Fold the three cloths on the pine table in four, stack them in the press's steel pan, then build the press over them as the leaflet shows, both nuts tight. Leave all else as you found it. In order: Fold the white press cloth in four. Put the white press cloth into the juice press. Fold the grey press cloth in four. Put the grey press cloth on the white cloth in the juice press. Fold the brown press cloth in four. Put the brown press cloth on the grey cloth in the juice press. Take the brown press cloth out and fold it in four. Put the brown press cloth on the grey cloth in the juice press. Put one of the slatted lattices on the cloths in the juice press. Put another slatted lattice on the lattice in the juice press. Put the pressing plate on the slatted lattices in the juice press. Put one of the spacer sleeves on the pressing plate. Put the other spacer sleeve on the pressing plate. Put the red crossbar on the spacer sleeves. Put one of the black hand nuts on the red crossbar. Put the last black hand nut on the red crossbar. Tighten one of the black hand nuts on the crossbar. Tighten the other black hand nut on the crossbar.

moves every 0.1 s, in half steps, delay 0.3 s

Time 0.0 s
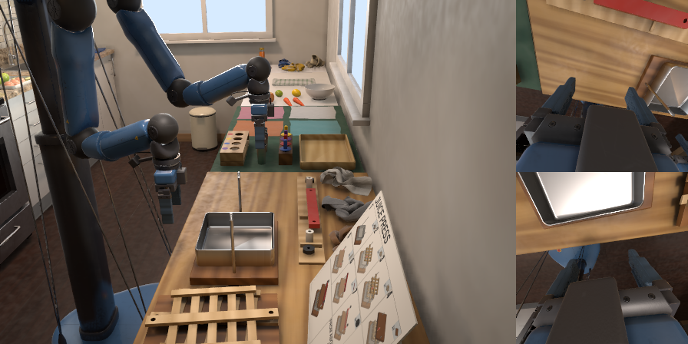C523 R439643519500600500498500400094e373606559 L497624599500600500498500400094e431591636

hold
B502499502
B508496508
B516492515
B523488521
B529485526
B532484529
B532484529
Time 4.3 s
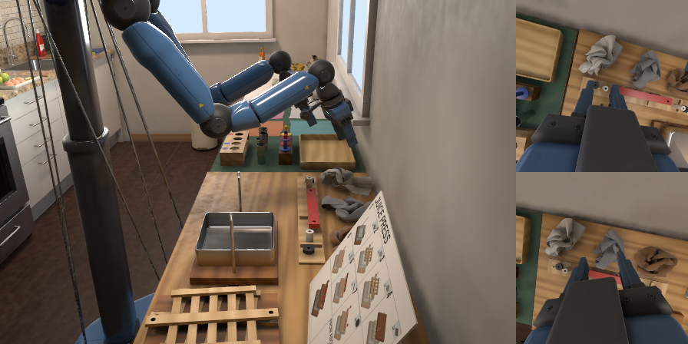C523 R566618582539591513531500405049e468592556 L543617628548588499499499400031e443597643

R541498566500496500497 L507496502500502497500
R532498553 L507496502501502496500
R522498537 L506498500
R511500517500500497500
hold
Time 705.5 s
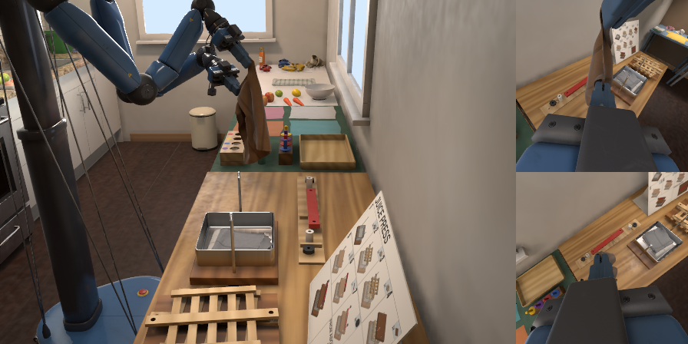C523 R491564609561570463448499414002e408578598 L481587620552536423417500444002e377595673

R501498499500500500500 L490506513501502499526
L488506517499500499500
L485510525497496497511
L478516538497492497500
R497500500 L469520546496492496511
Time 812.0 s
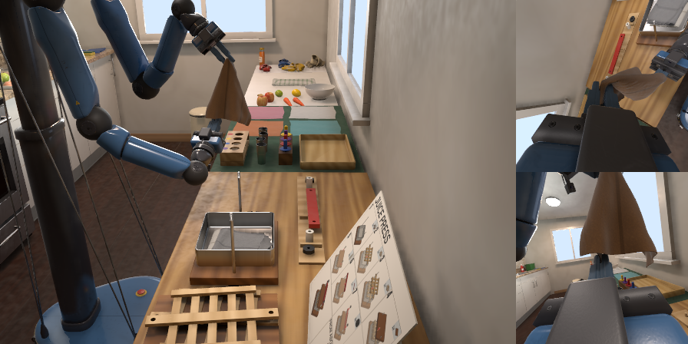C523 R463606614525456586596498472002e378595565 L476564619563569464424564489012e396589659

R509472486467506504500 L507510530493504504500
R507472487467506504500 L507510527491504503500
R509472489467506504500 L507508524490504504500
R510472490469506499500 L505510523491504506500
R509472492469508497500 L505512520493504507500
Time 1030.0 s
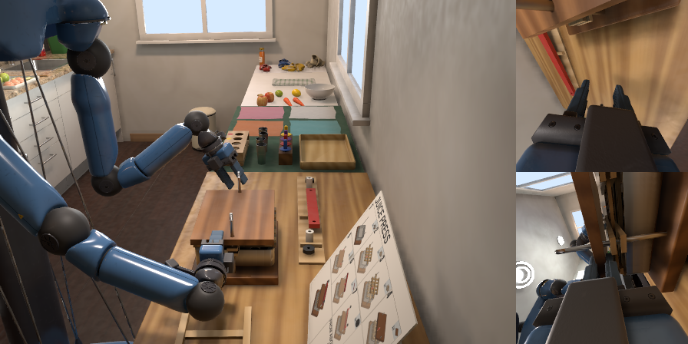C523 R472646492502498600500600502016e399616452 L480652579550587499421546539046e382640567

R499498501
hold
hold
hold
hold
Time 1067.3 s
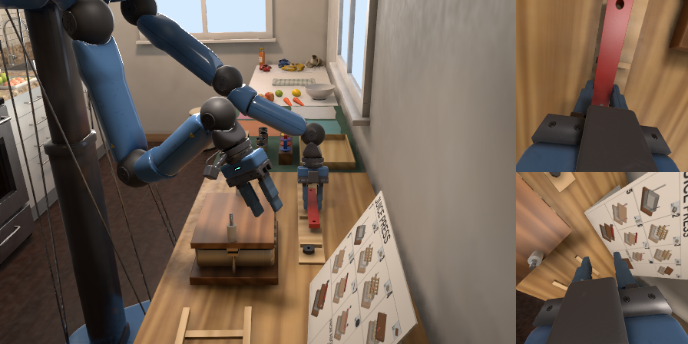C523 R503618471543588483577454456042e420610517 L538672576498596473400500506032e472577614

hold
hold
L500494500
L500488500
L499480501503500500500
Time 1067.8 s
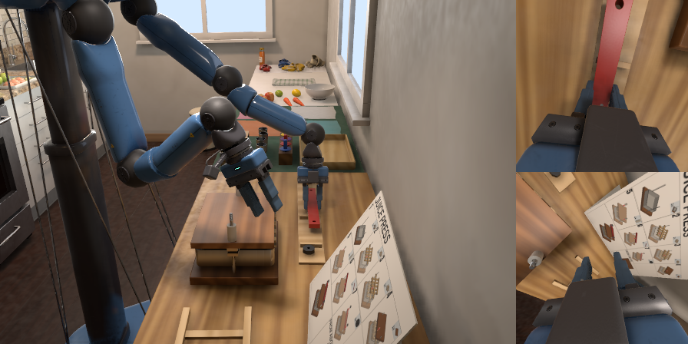C523 R503618471544588483577454456042e420610517 L538672576499596473400500506031e472577614

L497474503506500500500
L496472501
L497474500504500499500
L499474501504500499500
L499474501506500500500
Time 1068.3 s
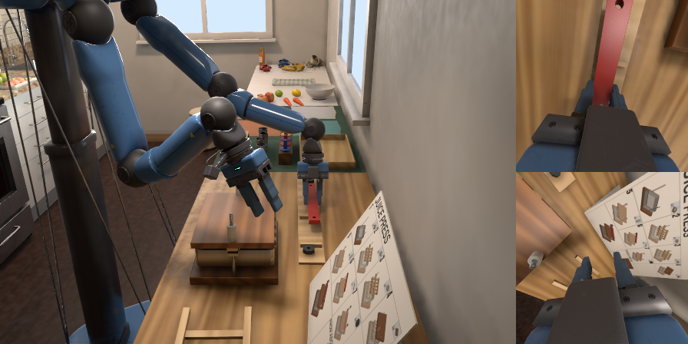C523 R503618471543588483577454456042e420610517 L537667576499597476400500506031e468582615

L499480501
L499488501
L499494501
hold
L500498500
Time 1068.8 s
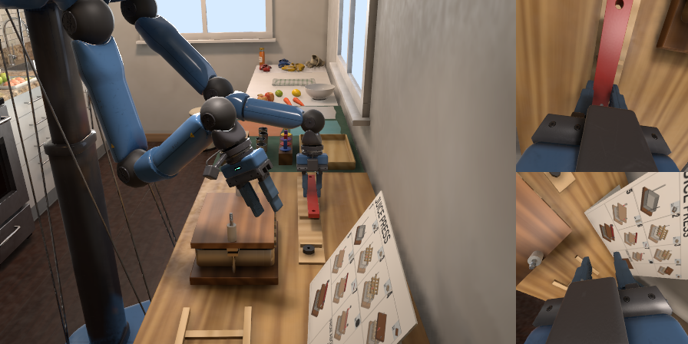C523 R503618471543588483577454456042e420610517 L537661576499598479400500506031e464586615

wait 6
L499478499
L497456497
L493440496
L489432491
L486430486
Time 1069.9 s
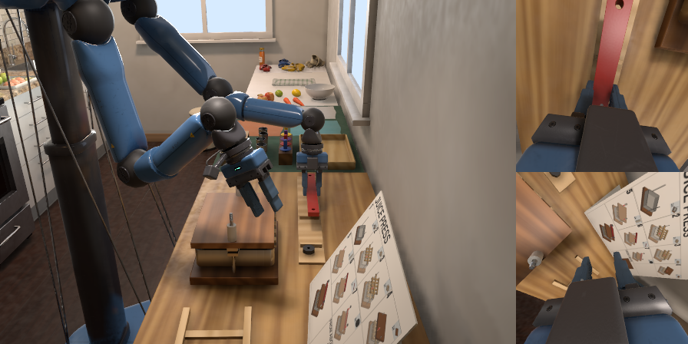C523 R503618471543588483577454456042e420610517 L537659576499598479400500506031e464586615

L482430478
L476438473
L472444468
L464448457
L454450444
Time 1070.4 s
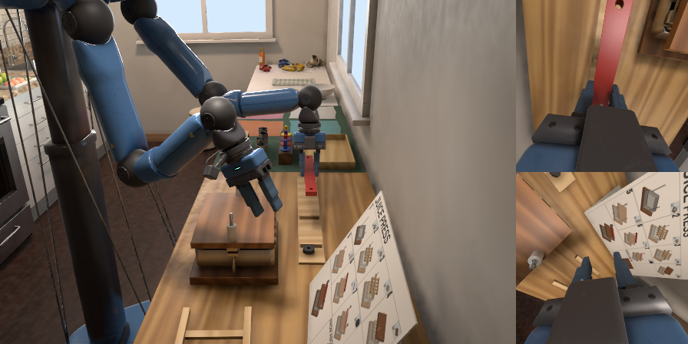C523 R503618471543588483577454456042e420610517 L533639572499598479400501506031e460590614

L445456434
L440464430
L440474430500498500500
L442486434
L440494438
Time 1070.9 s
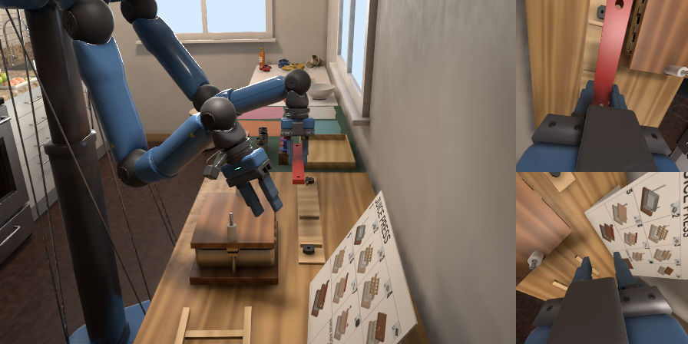C523 R503618471543588483577454456042e420610517 L521626558499598479400501506031e454591607

L436498439
L435498438
L436498439
L437500444499498501500
L440500449
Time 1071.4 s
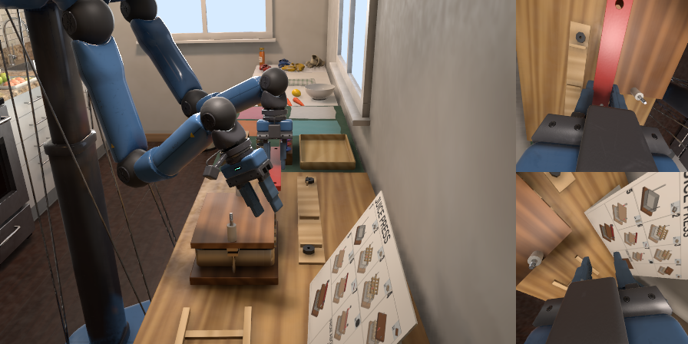C523 R503618471543588483577454456042e420610517 L504623540500598480400501505031e446593599

L450498457
L458500465500500500500
L464504471
L469506477
L476508481
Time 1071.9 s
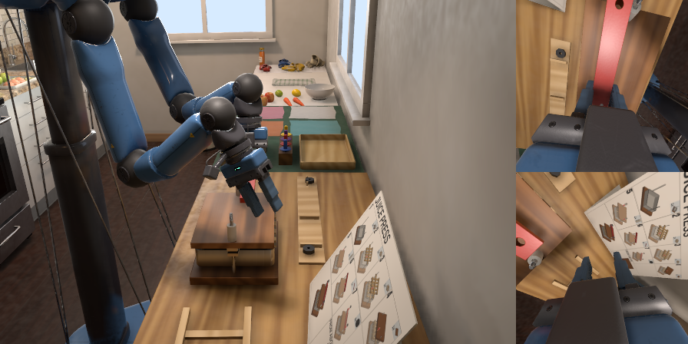C523 R503618471543588483577454456042e420610517 L489623525499598479400500504031e440593594

L482510487
L489508491
L493504496
hold
hold
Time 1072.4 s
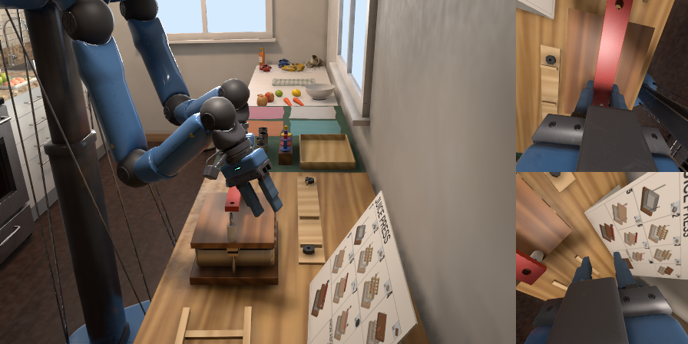C523 R503618471543588483577454456042e420610517 L482625520500598480400500504031e437594592

L500500500
hold
hold
hold
hold
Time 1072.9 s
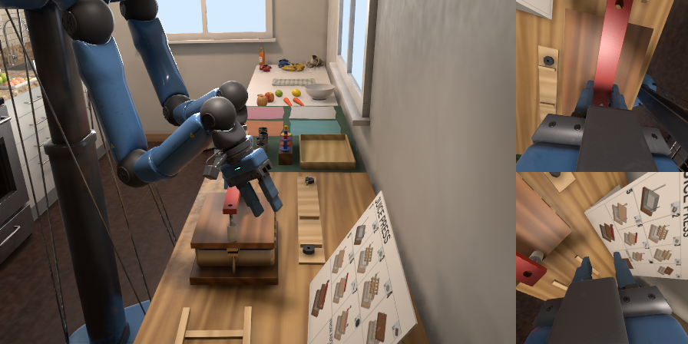C523 R503618471543588483577454456042e420610517 L481626519499598479400500504031e436594592

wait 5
L499500501500498500500
L497504500
L499506499
L500506500
L500506500
L500508500
L500510500
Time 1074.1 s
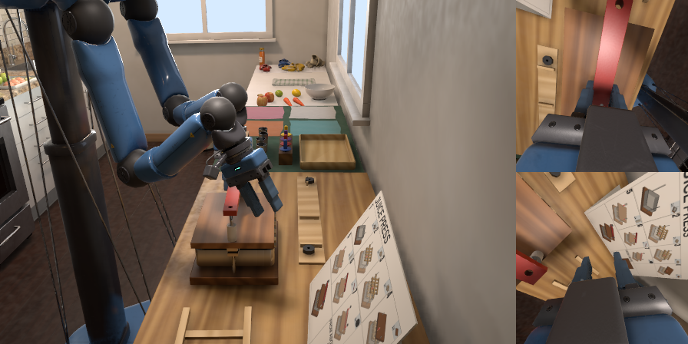C523 R503618471544588483577454456042e420610517 L481627519500598480400500503031e436594592

L499510501
L499508501
L499508501
hold
L500500500
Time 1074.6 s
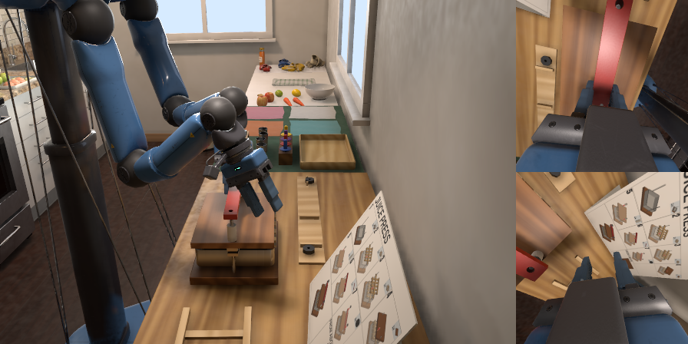C523 R503618471543588483577454456042e420610517 L481630519500598479400500503031e436595593

hold
hold
L500502500
L500504500
L500508500
L500510500
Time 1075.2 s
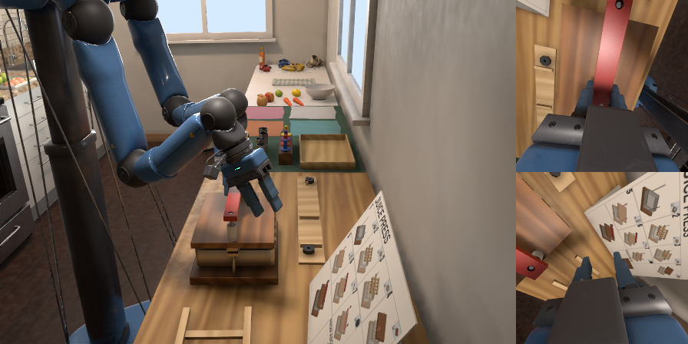C523 R503618471543588483577454456042e420610517 L481631519500598480400500503031e436595593

L499510501
L499510501
L500510500
L500508500
L500506500
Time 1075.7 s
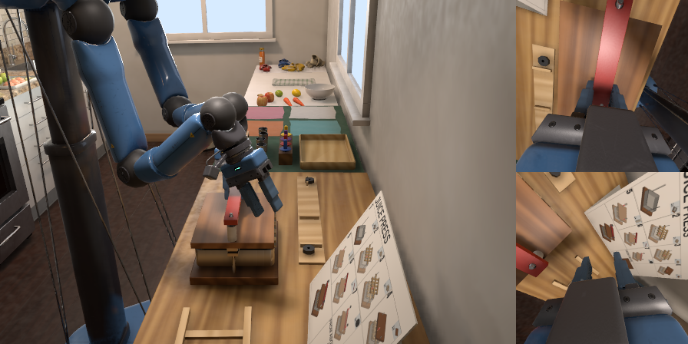C523 R503618471543588483577454456042e420610517 L481634519500598480400500503031e435595594

L500504500
hold
hold
hold
L500500500500500500513
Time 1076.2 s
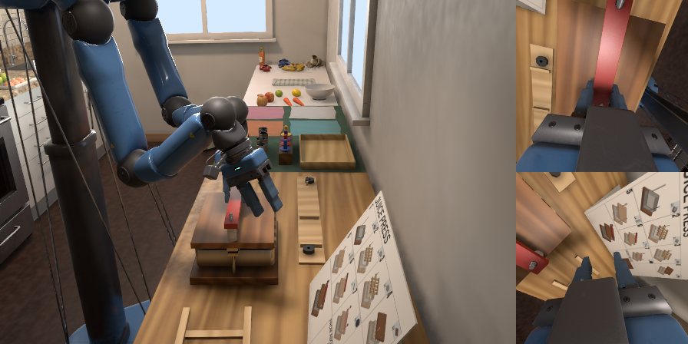C523 R503618471543588483577454456042e420610517 L481636519500598480400500503031e435595594

hold
hold
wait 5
L499488501
L500476503
L501466501
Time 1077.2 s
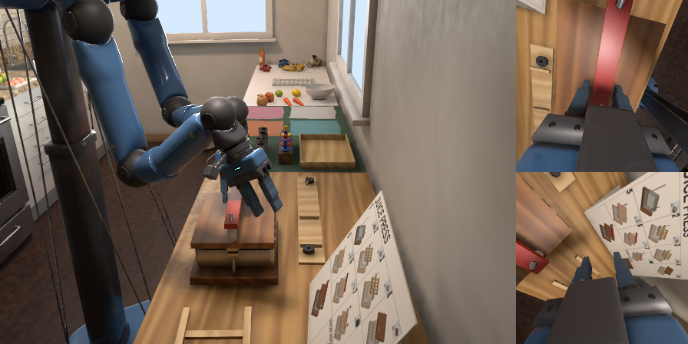C523 R503618471544588483577454456042e420610517 L481636519500598480400500503044e435595594

L504464501500498500500
R501500501 L508470506500490500500
L514480514499480501500
R504500504500498503500 L526484527497470503500
R507502507 L539488543499466504500
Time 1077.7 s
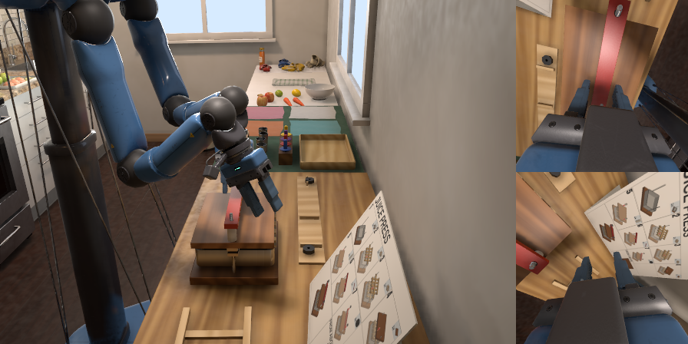C523 R503618471544588483577454456042e420610517 L482628520500598479400500501044e436594593

R510504510500498503500 L549490556500464503500
R511504512 L553492560499464501500
R514504512500498503500 L551492562499464501500
R512504513500498503500 L546496562500464503500
R510506513500496503500 L539500557500464503500
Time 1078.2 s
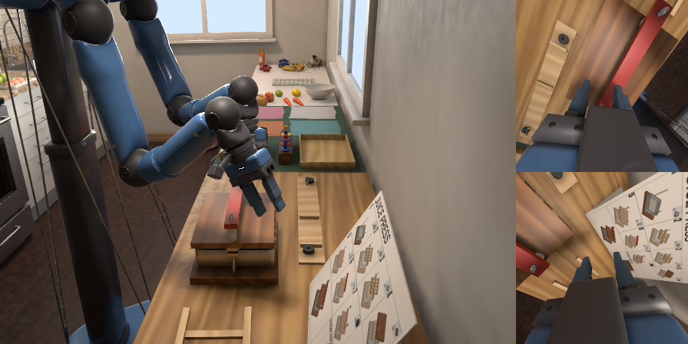C523 R505619473542589484578455457042e422609517 L492625530504598478404498471044e438596597

R511508514500494506500 L533500552499466504500
R512508516500494506500 L530502549499466504500
R512508519501496504500 L529504550500464503500
R514510520501496504500 L527506551501464504500
R514510520500494506500 L527506551501464504500
